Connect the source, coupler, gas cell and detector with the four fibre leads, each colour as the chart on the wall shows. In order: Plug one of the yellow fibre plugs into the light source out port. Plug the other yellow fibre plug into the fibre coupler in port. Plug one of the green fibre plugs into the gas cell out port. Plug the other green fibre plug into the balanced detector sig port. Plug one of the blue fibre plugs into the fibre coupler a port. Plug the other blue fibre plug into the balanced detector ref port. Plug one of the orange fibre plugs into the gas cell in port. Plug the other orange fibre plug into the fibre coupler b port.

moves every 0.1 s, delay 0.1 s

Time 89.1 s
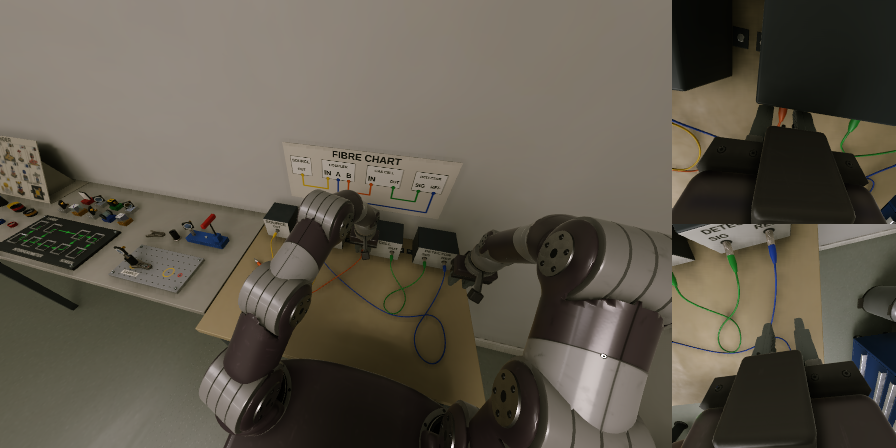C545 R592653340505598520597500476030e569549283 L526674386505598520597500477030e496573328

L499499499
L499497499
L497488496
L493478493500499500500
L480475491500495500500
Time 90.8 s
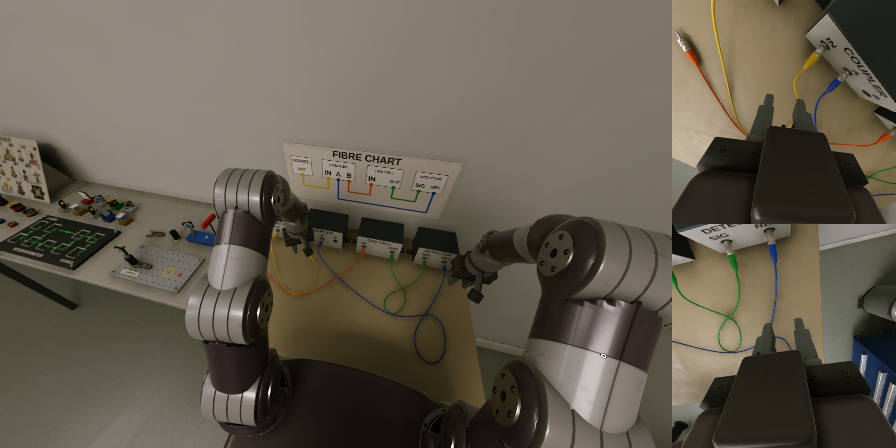C545 R592653340505598520597500476030e569549283 L462664379494598520594499533030e462556321

L442501496500485501500
L444502496500485501500
L449503496500487501500
L456506496500488501500
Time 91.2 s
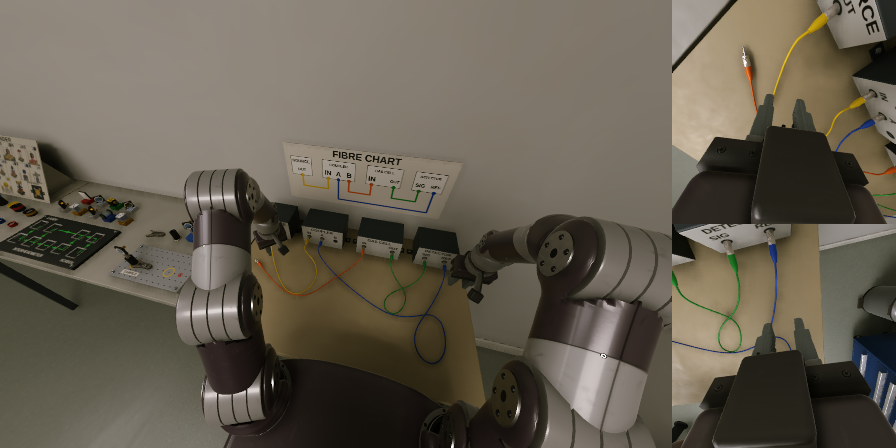C545 R592653340505598520597500476030e570549283 L439665378490598518585499552030e452557321

L465509497500490501500
L475509497500493501500
L483507498500496501500
L491504499
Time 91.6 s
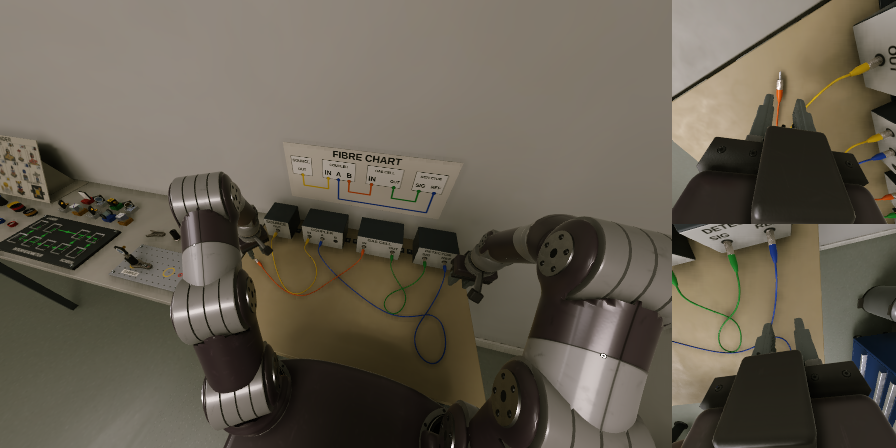C545 R593653340505598520597500476030e570549283 L426668377487598516578500562030e446560323

L497501499500499500500
hold
hold
L500499499
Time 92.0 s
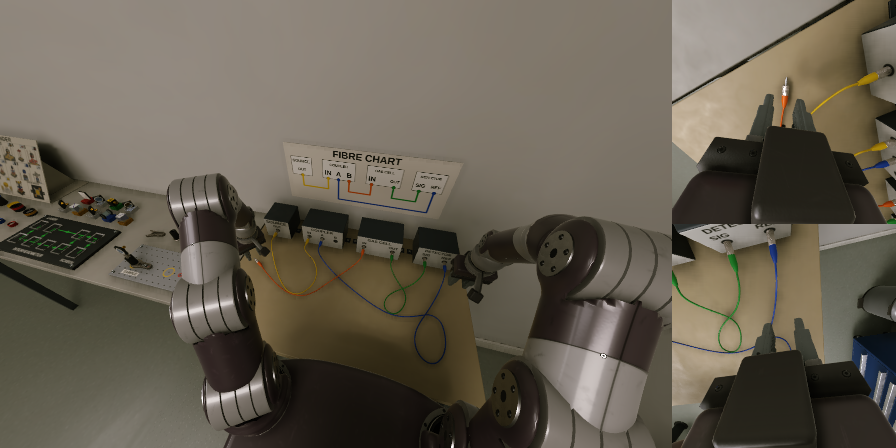C545 R593653340505598520597500476030e570549283 L425669377487598516577500563030e446561323

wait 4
L501499499
hold
L501499499
hold
hold
L501507499501497500500
L502515500501494500500
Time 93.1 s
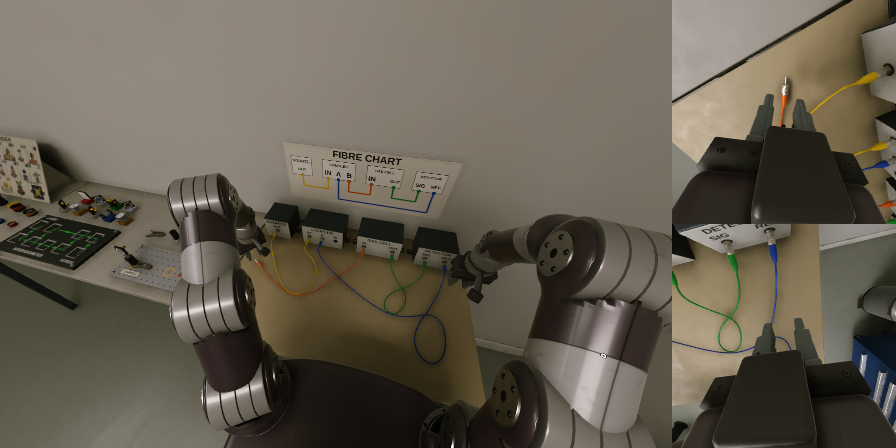C545 R593653340505598520597500476030e570549283 L425670377487598516577500564030e446562324

L502520500500493500500
L502521501500494500500
L501520500
L501516499
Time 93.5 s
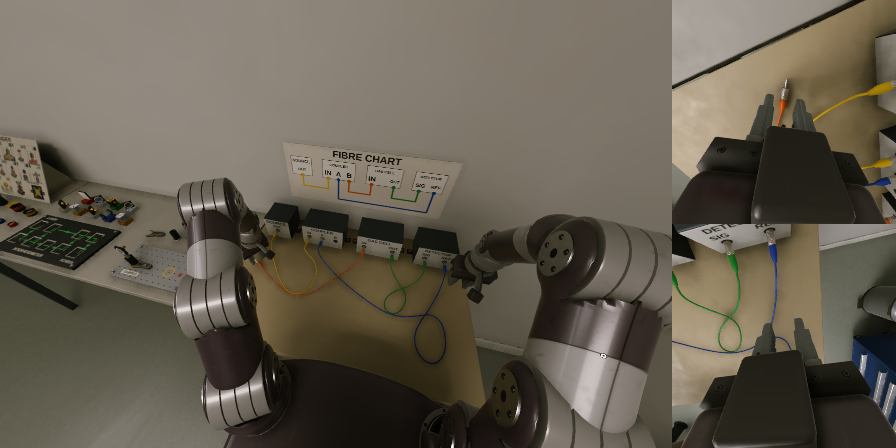C545 R593653340505598520597500476030e570549283 L425679377485598515571500570030e445568328

L500510499501499500500
L500505499
L500502499
hold
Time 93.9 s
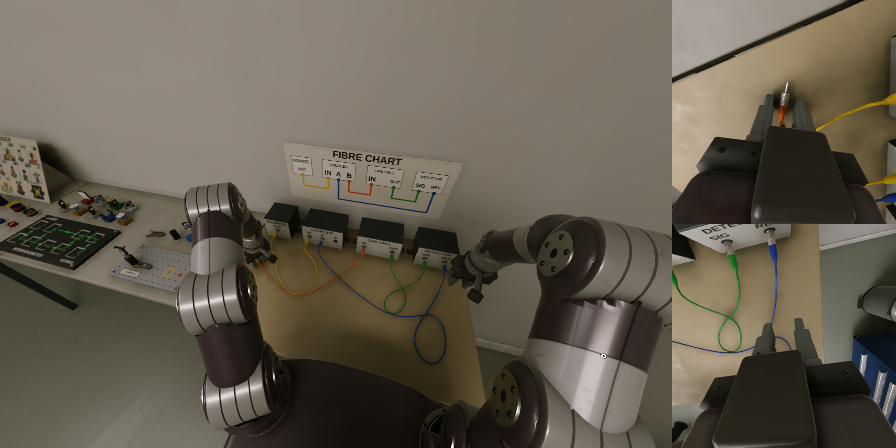C545 R593653340505598520597500476030e570549283 L425683377485598515570499571030e445570330

hold
hold
hold
L500499499500500501470
hold
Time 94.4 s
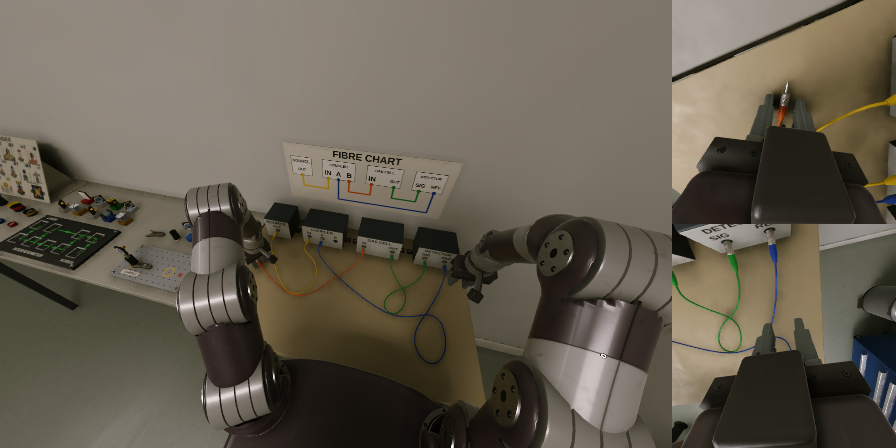C545 R593653340505598520597500476030e570549283 L425683377485598515570500571028e445570330

L501499499
hold
hold
hold
L503490499500504500500
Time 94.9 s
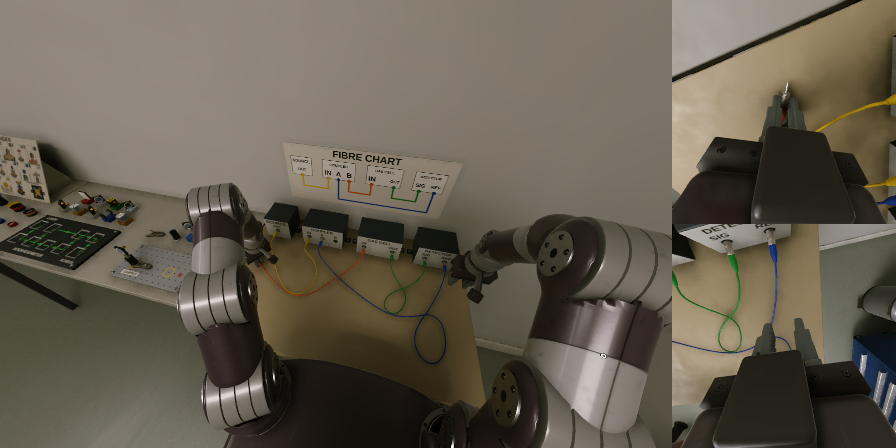C545 R593653340505598520597500476030e570549283 L426683377484598515570500571011e445570330

L508479500500508500500
L516469500500513500500
L524466500500517500500
L536472500500519500500
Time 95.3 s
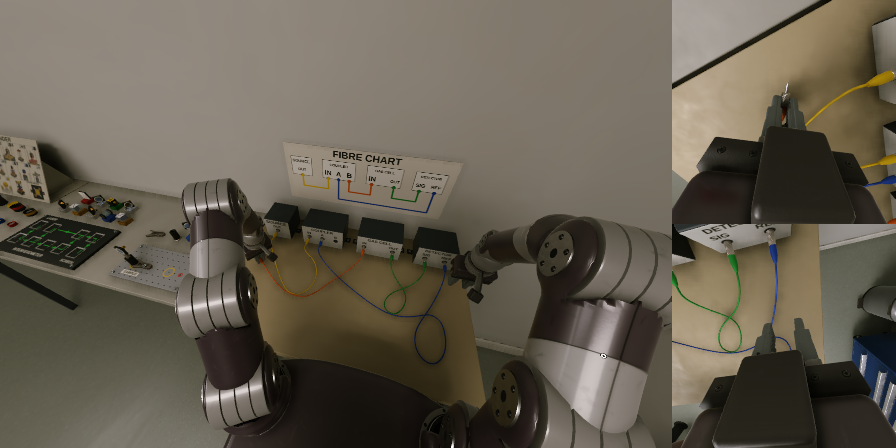C545 R593653340505598520597500476030e570549283 L430674378487598517579500561011e449562324

L547481500500520500500
L554490500500520500500
L556495499500520500500
L556497499500519499500
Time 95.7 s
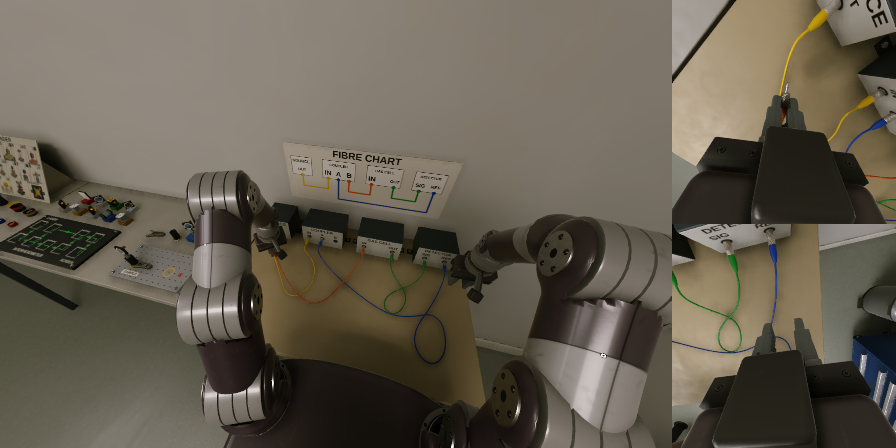C545 R592653340505598520597500476030e570549283 L449667378491597521593501536011e459557321

L556498499500519499500
L556498499500519499500
L556497499500519499500
L556497499500518499500
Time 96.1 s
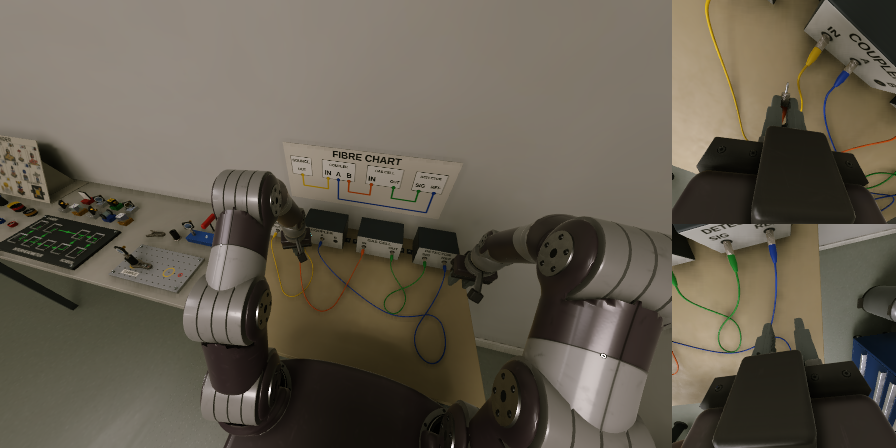C545 R592653340505598520597500476030e569549283 L472666378497597522600501509011e470557320

L554499500500518499500
L544506506500516500500
L533512513501513499500
L520516515501509499500
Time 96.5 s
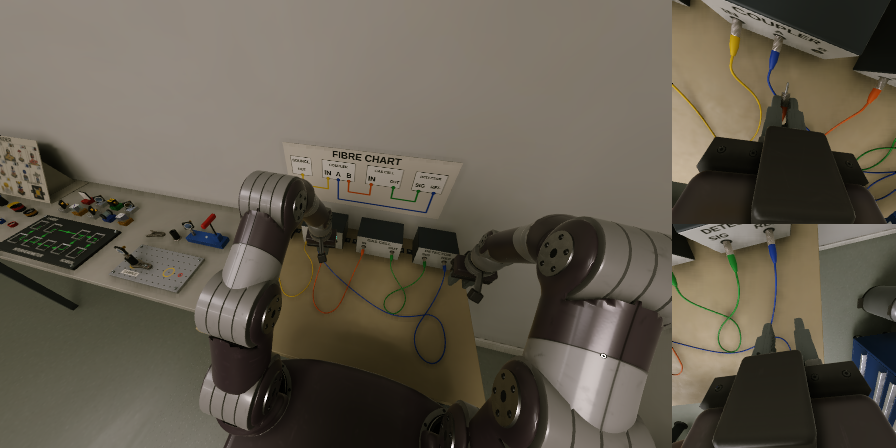C545 R592653340505598520597500476030e569549283 L492667381502597522599501485011e478561323

L510516515500506499500
L504511511500503500500
L502507507
L501503503501501500500
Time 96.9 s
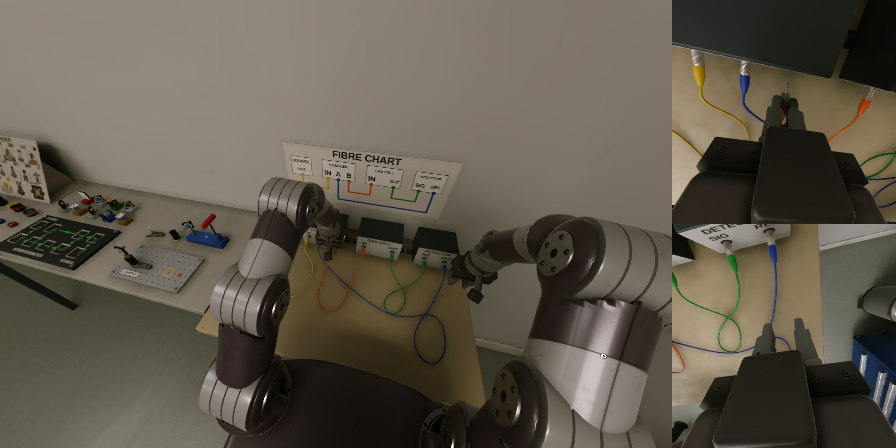C545 R592653340505598520597500476030e569549283 L497673386504597522597501477011e480566328

hold
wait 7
L499499500
hold
hold
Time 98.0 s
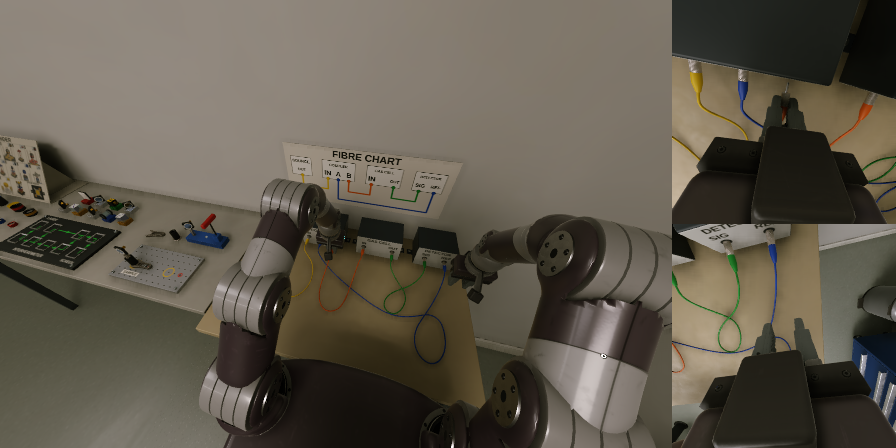C545 R592653340505598520597500476030e569549283 L497674387505597522597501477011e480567328

L499499499
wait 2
L500498500499500500500
L500497501
L500497503499500500500
L500498504
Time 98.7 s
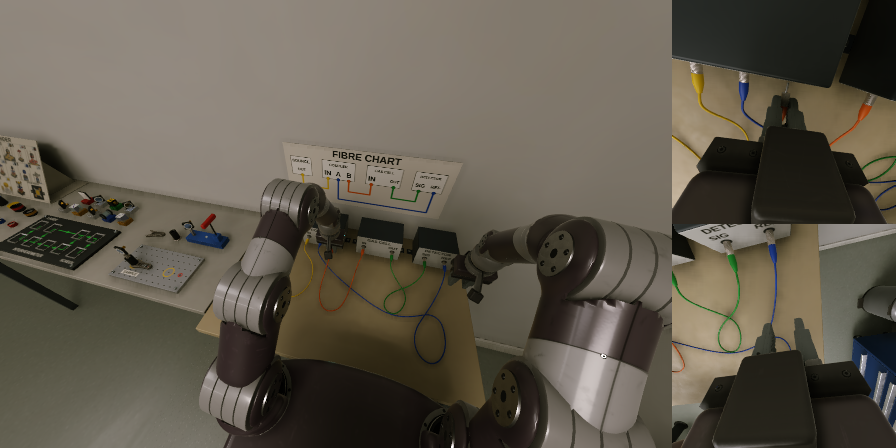C545 R592653340505598520597500476030e569549283 L497674387505598521597501477011e480567329

L500499504
L501500505
L501499505
L501499505
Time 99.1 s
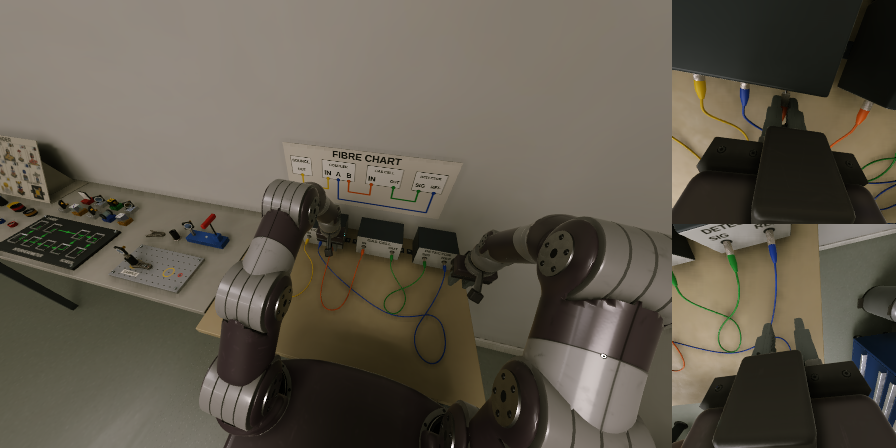C545 R592653340505598520597500476030e569549283 L498674389505598520597500477011e480568330

hold
hold
hold
L501499508502499500500
